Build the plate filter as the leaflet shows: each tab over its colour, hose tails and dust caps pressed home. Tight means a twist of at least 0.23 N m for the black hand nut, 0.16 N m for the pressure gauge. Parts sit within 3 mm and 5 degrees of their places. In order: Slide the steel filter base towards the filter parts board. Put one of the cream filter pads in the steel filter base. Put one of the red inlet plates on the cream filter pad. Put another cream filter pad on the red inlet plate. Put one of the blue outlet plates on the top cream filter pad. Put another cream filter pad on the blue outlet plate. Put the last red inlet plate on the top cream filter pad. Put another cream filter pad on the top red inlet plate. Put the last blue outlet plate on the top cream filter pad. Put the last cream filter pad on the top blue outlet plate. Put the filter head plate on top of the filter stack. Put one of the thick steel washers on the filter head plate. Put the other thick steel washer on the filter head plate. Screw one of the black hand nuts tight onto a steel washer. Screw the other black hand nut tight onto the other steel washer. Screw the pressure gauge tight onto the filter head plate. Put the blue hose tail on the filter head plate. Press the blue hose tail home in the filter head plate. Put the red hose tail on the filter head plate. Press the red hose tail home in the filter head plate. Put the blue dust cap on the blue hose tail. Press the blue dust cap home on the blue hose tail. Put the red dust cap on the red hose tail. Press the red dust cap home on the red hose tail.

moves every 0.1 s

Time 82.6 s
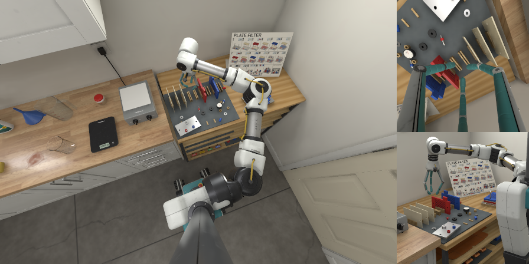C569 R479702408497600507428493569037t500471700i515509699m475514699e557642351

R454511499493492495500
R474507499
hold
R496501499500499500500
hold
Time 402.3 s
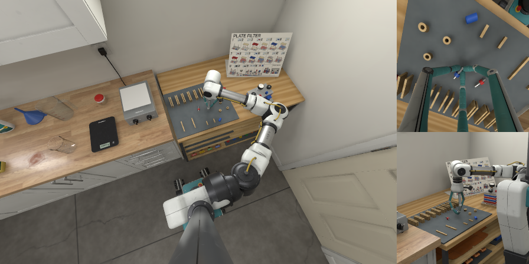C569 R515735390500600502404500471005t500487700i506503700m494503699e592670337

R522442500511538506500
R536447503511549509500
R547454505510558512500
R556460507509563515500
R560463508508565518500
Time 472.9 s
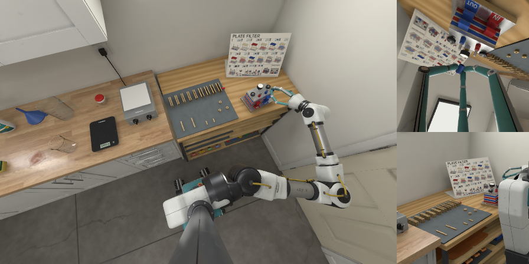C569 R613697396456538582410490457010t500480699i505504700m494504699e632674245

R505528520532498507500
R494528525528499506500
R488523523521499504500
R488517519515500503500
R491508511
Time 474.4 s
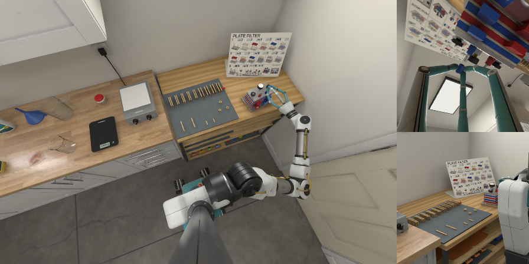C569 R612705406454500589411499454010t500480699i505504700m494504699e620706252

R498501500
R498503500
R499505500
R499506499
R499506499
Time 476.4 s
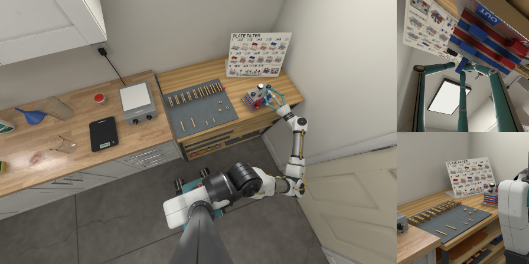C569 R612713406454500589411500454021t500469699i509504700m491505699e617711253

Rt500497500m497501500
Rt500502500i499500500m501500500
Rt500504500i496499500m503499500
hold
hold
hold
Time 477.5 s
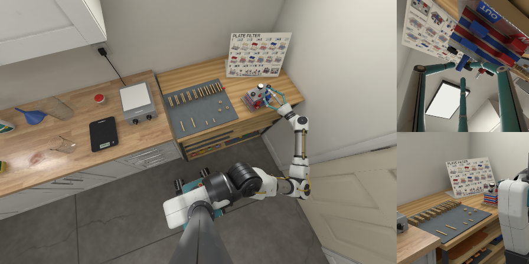C569 R612712405454505588411501454044t500471699i524514699m476514699e620706252

R497484499481499485500i503502500m499500500e538421501
R497484501478498482500i500499500e536413510
R496485503477498479500i498499500e529415517
R495486505476495475500
R495486506475493471500
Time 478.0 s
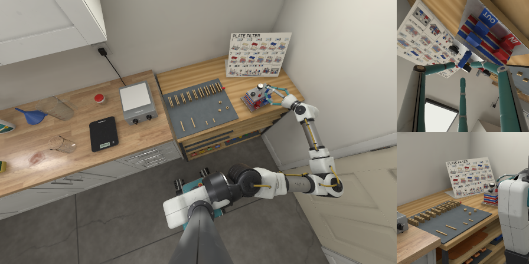C569 R611709406457544579415511448046t500471699i525515700m475515699e632676254

R496487507474490469500
R497487508473488468500
R498488509473486468500
R498488509472484469500
R498489509471483471500
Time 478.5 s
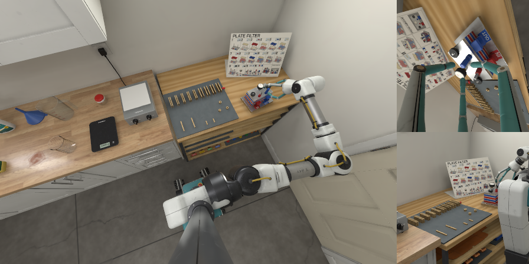C569 R612708407473582550433521429046t500471699i525515700m475515699e633659275

R497490509470482473500
R497493509470482475500
R497497508471482478500
R497503506475485482500
R497508503479488487500
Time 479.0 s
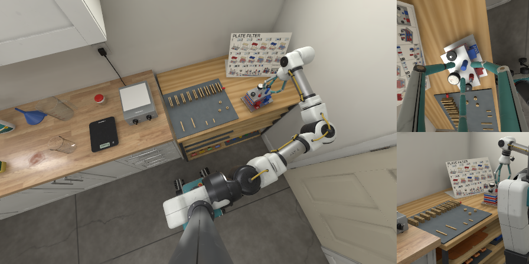C569 R613708408493599511457507410046t500471699i525515700m475515699e622652305

R498510501485492491500
R498509499491495494500
R499506499495497497500
hold
hold
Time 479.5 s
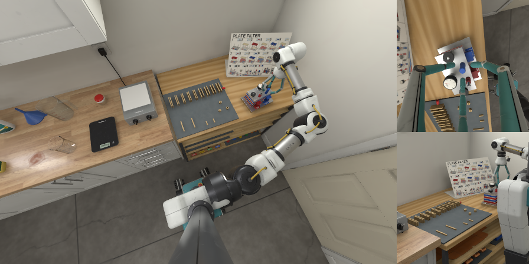C569 R613711407499600500463500407046t500471699i525515700m475515699e616652315

hold
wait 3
Rt500505500i495497500m504498500
R499498498501500499500t500511500i490494500m509495500
Rt500512500i489494500m510495500
R500498498t500512500i489494500m510494500
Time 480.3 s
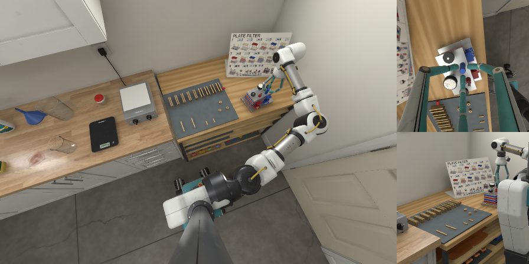C569 R613711407500600500463500407023t500483699i515509700m484510699e616652315

Rt500510500i495497500m510494500
Rt500505500i495497500m504498500
R499499498t500501499i498499499m501500500
Rt500510496i486491494m512493495
Rt500520492i475485488m524486489
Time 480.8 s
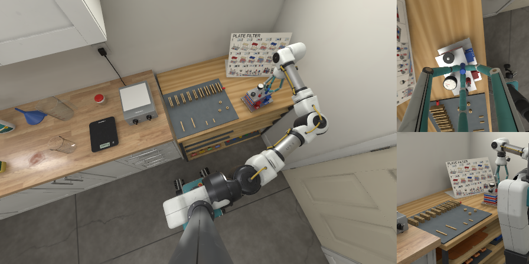C569 R613711407500600500463501407011t500488699i510506699m490506699e616652315

Rm523486489
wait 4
R499498497
hold
hold
Rt500520492i475486488m524485488
Rt500523491i472484486m527484486
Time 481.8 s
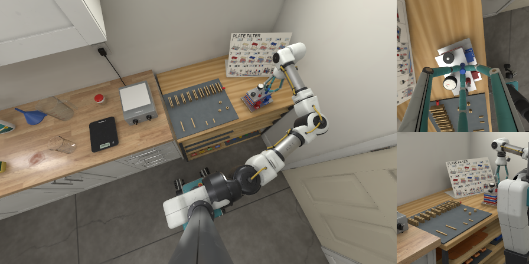C569 R613711407500600500463501407010t500489699i509506699m490505699e617652314

Rt500525489i469482484m530482484
Rt500527489i468481483m532481483
hold
R499500497t500526489
R499502497
R499504497
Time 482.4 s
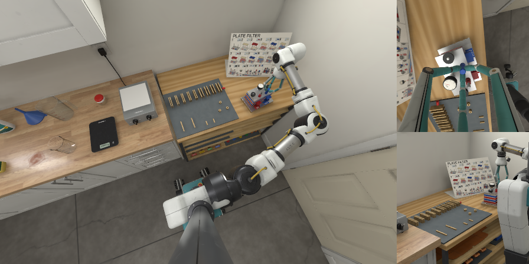C569 R613712407500600501463501407009t500489699i509506699m490505699e617652314

R499505498
R499507498
R499508498
R499510498
R499511498
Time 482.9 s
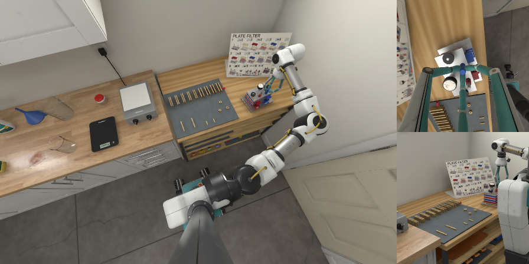C569 R614712408500600501463501407009t500489698i509505699m490505698e617652315

R499512498
R500499499500500500500
R500499499499500500500
hold
hold
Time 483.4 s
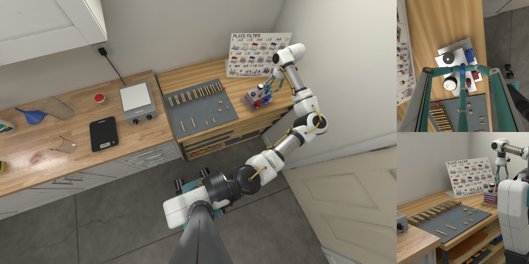C569 R614712408500600501463501407009t500489698i509506699m490505698e617652315

hold
R499501498
R499501497
R499499497
R499497497
R499495497
R499494497
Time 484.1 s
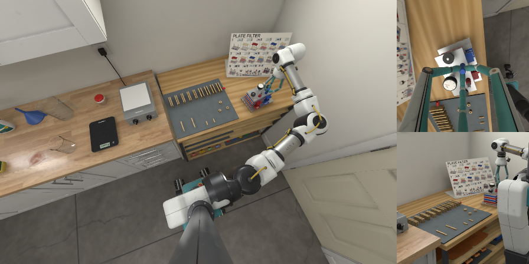C569 R614712407500600500463501407009t500489698i509505699m490505698e617652315

hold
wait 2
R499497497
hold
hold
Ri468481483m533483483
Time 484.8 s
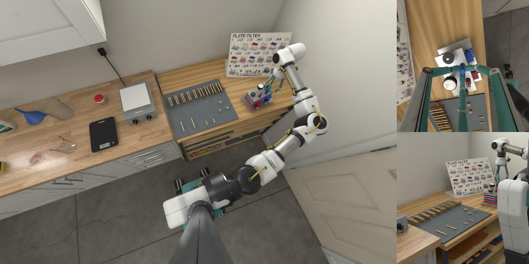C569 R613712407500600500463500407009t500489698i509505699m490505699e616652314

Rt500518493i479487490m522488490
Rt500504499i495497498m505497498
Rt500499500i501500500m499500500
Rt500499500i501501500m499501500
R499498498t500499500i501501500m499501500
Rt500499500i502502500m499501500
Rt500494500i507504500m495504500
Rt500488499i510506500m491506500
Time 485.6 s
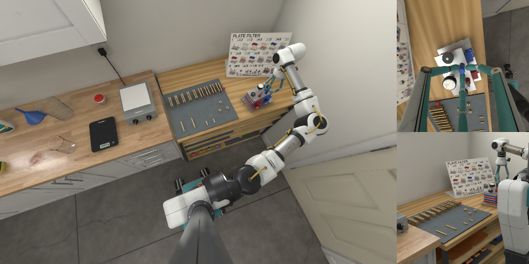C569 R613712407500600500463501407019t500483699i513508699m486507699e617652314

Rt500491500
Rt500497500i505503500
R499496499
R499491499
R497483500500504500500
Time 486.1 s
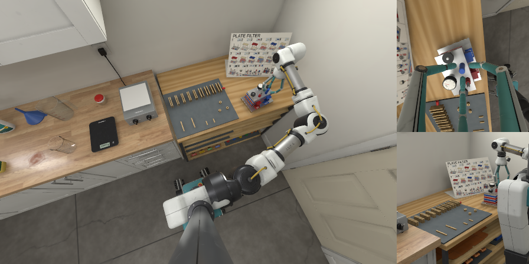C569 R613711407500600500463500407037t500475699i522513699m478512699e617652314

R491473502500514500500
R482468505500527500500
R469471511500543500500
R459480515500556500500
R450490520500566500500
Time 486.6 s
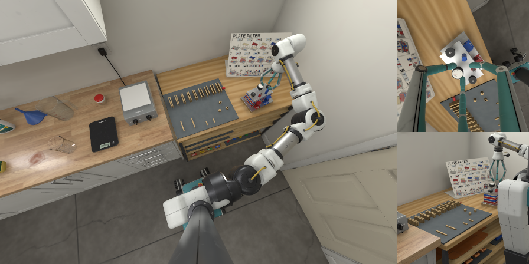C569 R606702410500600501431501428038t500475699i522513699m478512699e613650319

R444499522500571500500e473496530
R440505524500573501500e471496530
R438509524500574501500
R437512524500575501500
R437513526500576500500
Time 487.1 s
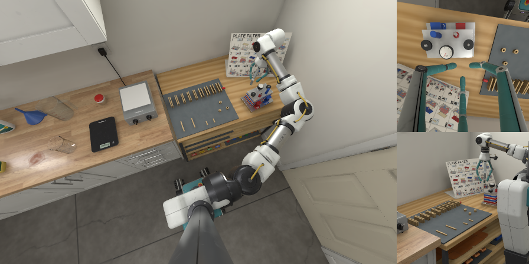C569 R586703419500600500400500505038t500475699i522513699m478512699e602649330

R436515526500576500500e459501531
R436517526500574500500
R436521525501571500500
R439526524501566500500
R442535522501558500500
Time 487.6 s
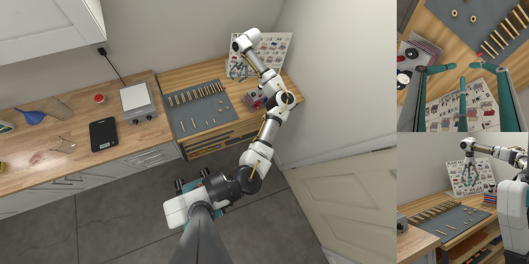C569 R560711430500600500457500590038t500475699i522513699m478512699e586649342

R449539519501548500500
R460536515501535501500
R473528509501523501500
R485516504
hold
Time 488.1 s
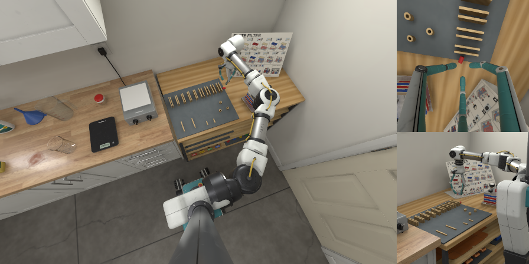C569 R546724436500600500503500600038t500475699i522513699m478512699e575655347

hold
hold
R499499498500500500500
hold
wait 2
Rt500494501i487492501m513493501
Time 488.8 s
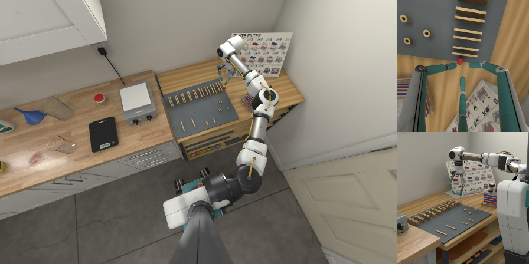C569 R545724436499600500504500600037t500475699i522513699m479512699e574655348

hold
Ri486492500m513493500
Rt500499500
hold
hold
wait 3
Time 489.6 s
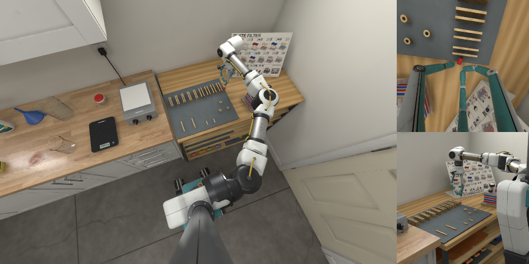C569 R545724436499600500504500600017t500469700i506503700m494504700e574655348

R499504497503497500500
R499512496506495499500
R498523495508493499500e521510490
R498531495509492499500
R498534497
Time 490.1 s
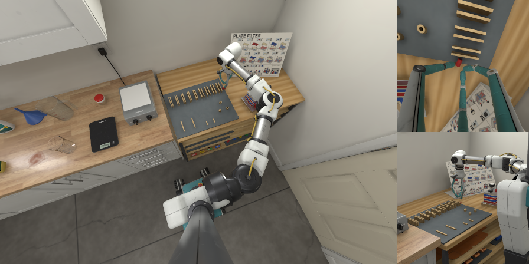C569 R545732437500600508497492600017t500469700i506503700m494504700e580658345

R498534499
R499525500
R499516500
R499507499
hold
